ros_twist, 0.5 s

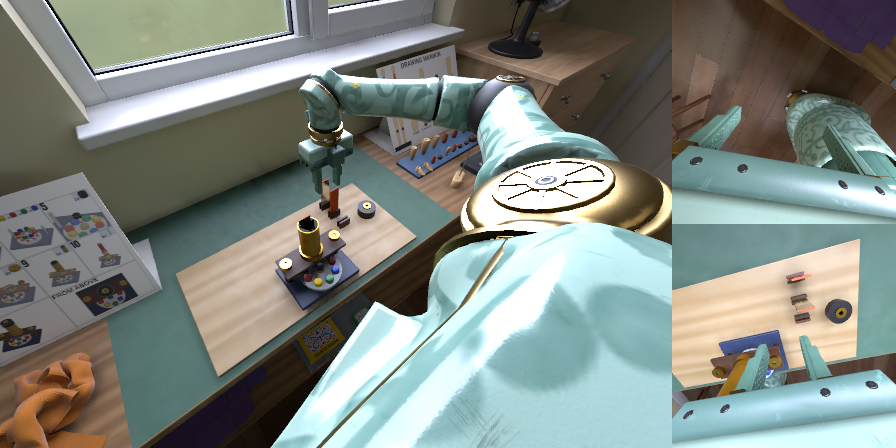R 444 -437 904, -1 1 -100, -26 -96 -1, 42. L 243 297 673, 0 0 -100, 0 -100 0, 110. Base. Head -52 49. Camera 130 -61 1327, 40 -52 -76, -79 -61 0

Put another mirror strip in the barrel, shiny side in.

right_twist: {linear: {x: 0.016, y: -0.075, z: -0.061}, angular: {x: 0.00, y: 0.00, z: 0.00}}
right_gripper: {position: 0.042}
left_twist: {linear: {x: 0.000, y: 0.000, z: 0.000}, angular: {x: 0.00, y: 0.00, z: 0.00}}
left_gripper: {position: 0.110}
cmd_vel: {linear: {x: 0.000, y: 0.000}, angular: {z: 0.000}}
head: {pan: 0.00, tilt: 0.00}
